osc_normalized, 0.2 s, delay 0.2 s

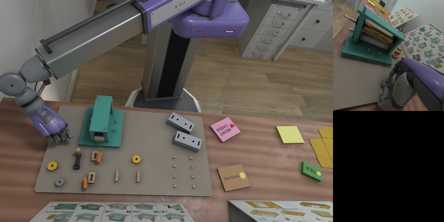R 452 -601 22, 1 0 -100, 71 70 1, 18, tips 17 22 105, 17 73 105, 6 36 87, -8 31 78, -18 32 70. Base. Camera 885 -457 766, -52 28 -81, 23 96 18

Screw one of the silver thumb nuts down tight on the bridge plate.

[0.001, -0.004, -0.045, 0.000, 0.000, 0.000, 0.62, 0.000, 0.000, 0.000, 0.000, 0.000, 0.000, 0.000, 0.000, 0.000, 0.000, 0.000, 0.000, 0.000, 0.000, 0.000, 0.000, 0.000, 0.000]
